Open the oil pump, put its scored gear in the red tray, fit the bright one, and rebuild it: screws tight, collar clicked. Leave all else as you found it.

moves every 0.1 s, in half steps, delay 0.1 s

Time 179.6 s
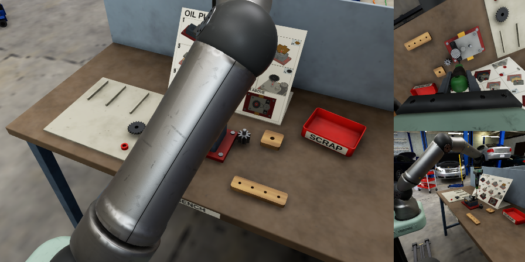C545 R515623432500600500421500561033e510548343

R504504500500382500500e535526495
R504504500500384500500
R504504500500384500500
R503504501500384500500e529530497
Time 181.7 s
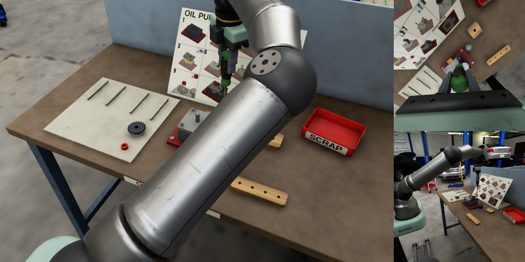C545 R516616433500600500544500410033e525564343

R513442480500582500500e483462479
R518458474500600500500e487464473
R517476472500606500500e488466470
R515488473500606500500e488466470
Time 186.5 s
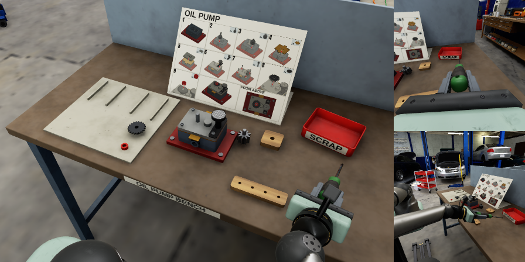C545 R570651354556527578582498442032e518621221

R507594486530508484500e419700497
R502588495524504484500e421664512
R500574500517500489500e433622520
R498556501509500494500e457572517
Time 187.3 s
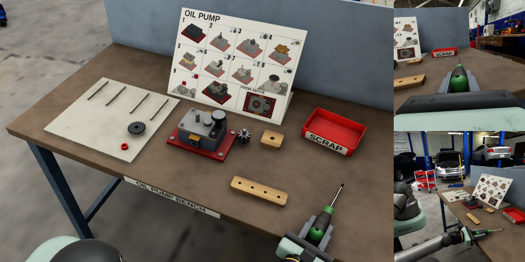C545 R571676353561505579579501439032e500661224

R500506500e501500502
R500502500
hold
hold
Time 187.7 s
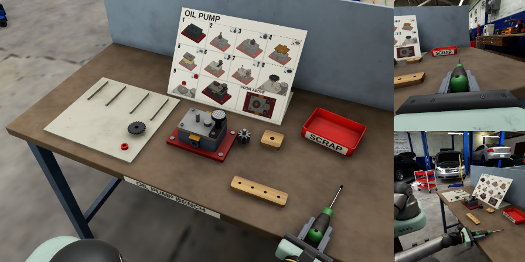C545 R571678353561505579579500439032e500661224

R500500500500500500516
hold
hold
hold
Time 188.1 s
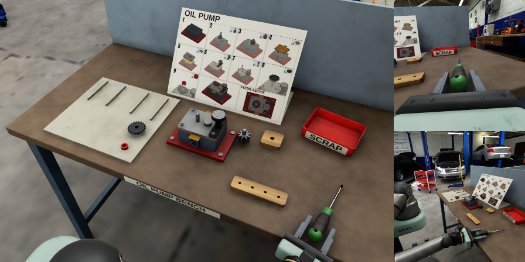C545 R571678353561505579579500439048e500661224

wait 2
R500490500e513482495
R500474500e529460491
R498450501499500498500e549426487
R497428503497498499500e566390487
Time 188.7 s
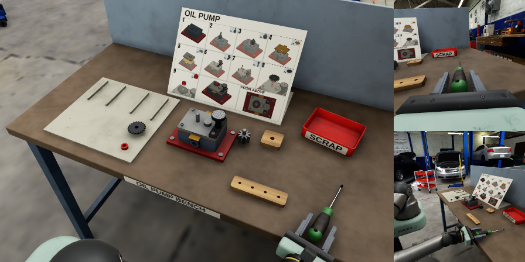C545 R571674353561505579579500439048e503657223

R489412515493492498500e575360494
R477406528485488495500e574344507
R464410544476480492500
R453424555469474493540
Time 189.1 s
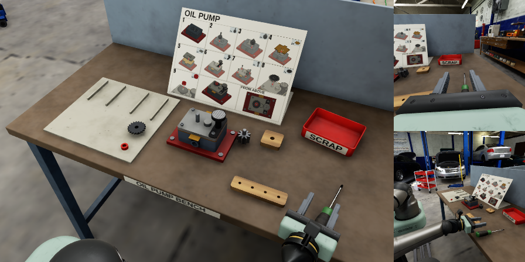C545 R567655357555511583583493445048e518628222

R445440562465472492540
R441454564464470491540
R441468564464468491522
R443476563462468491500
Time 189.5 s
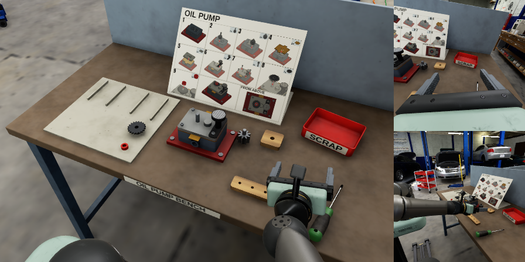C545 R555642371537530588592476469110e529587237

R443480563462468491500
R443486561462468491500
R444492559462468491500
R444494559464468491500
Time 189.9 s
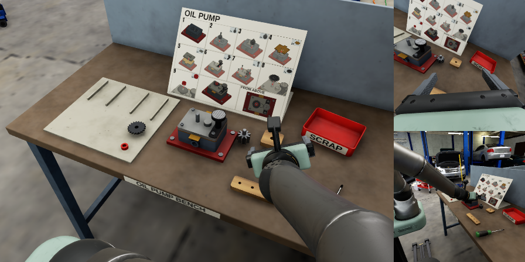C545 R543639385519554582594466501110e527555261

R444496559464468491500
R444498559461470489500
R444498559461470489500
R445496556462468491500
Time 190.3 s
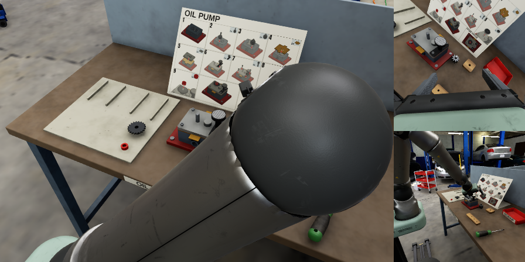C545 R531638398506574567587464533110e515536289

R446496554462468491500e440476603
R447498555464470491500
R446500554463470489500
R446504554461468489500
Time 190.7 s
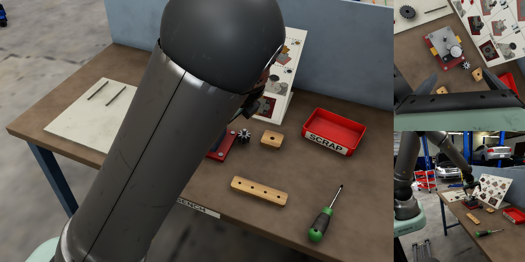C545 R517638412497591541571473565110e500530318

R447510555462468491500
R448518555462470491500
R448534553464470491500
R453552549466472490500e503564600
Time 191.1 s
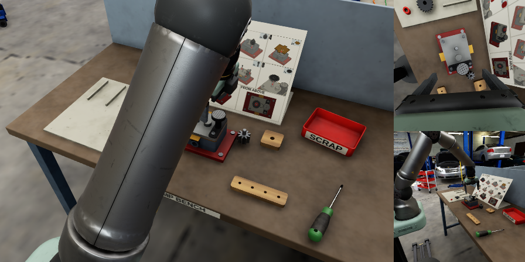C545 R507641422497599516555489583110e499535333

R468574534476480494500
R483588517488490496500
R493576505
R497556503500498500500
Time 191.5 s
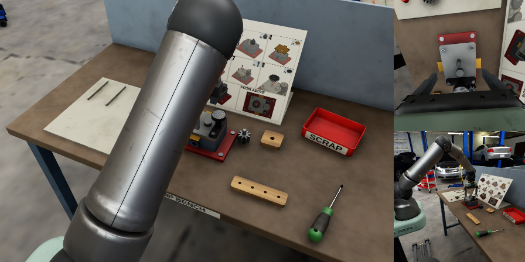C545 R501659429500600500543500590110e500550353

R500538500
R502524499
R499516498
R500510500
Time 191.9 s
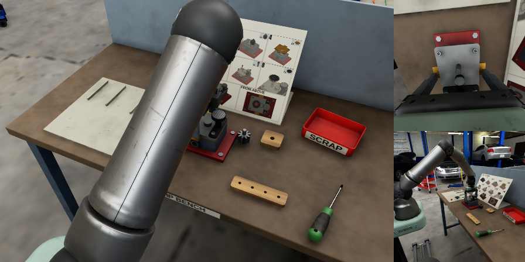C545 R501665429500600500543500590110e500552356

hold
hold
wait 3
R500500500500500500460
R500500500500500500460
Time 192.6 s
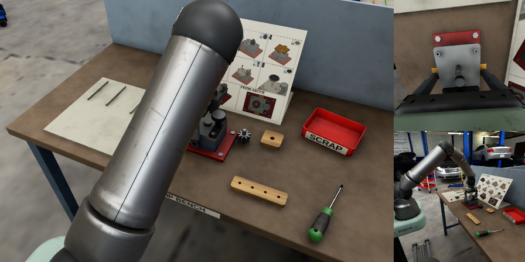C545 R501666429500600500543500590110e501553356

R500500500500500500460
R500500500500500500490
R500500500500500500490
R500500500500500500490
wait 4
R500496500
R500490500
R500484500
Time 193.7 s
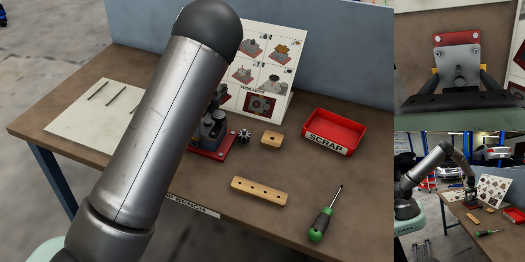C545 R501666429500600500543500590096e500553356

R500484500
R500490500
R500492500
hold
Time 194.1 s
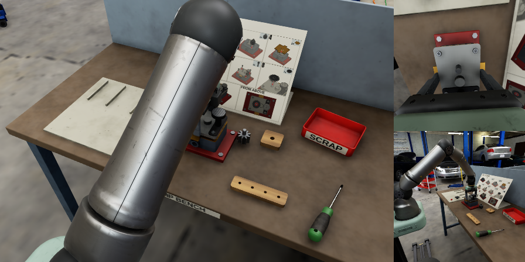C545 R501663429500600500543500590096e500552355

hold
hold
R500488500
R500476500e503492490
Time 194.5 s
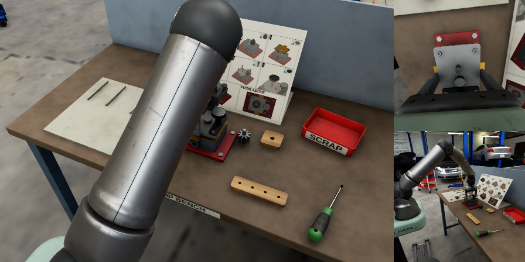C545 R501663429500600500543500590096e500551355

R500454500e500484483
R497438503e493476481
R470438523e480484497
R445452545
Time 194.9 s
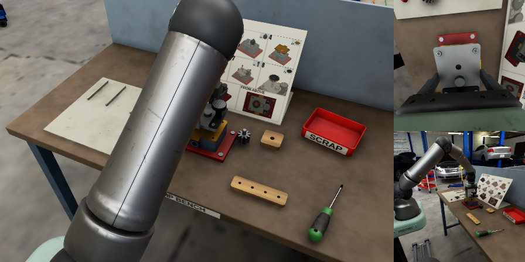C545 R501654429500600500543500590096e499548352

R427472561
R422486565
R421496566
R421502566e462540551
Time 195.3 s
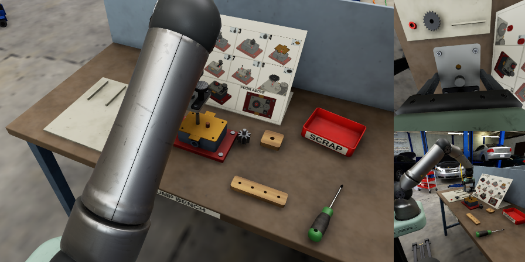C545 R485647443500600500543500590096e489553362

R422510563e461548554
R422518563e455552554
R424530562e452560553
R430542558
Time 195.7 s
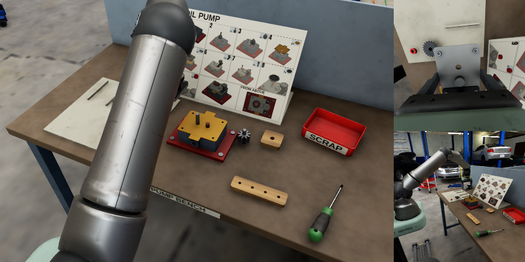C545 R470650455500600499543501590096e483561371

R447558545
R461564532
R479558517
R490544508
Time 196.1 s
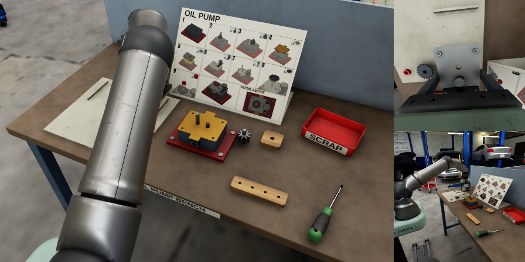C545 R457662466500600499543501590096e473576381

R498528501
R500518500
R502510499
R500506500
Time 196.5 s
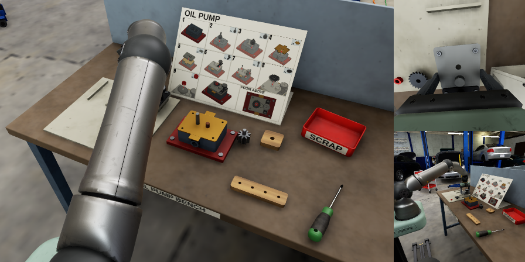C545 R456670467500600500543500590096e472581383

hold
hold
hold
hold
hold
